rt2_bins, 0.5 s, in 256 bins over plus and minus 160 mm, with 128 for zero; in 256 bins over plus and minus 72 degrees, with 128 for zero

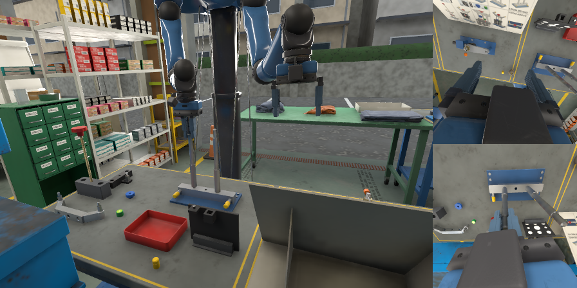R 497 90 1002, 0 0 -100, -16 99 0, 15. L 566 461 1109, 11 6 -99, 0 -100 -6, 94. Base. Camera 1210 512 1231, -87 -39 -31, -39 92 -4

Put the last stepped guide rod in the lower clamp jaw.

0 128 128 128 128 128 28 254 128 128 128 128 128 128 0 128 128 128
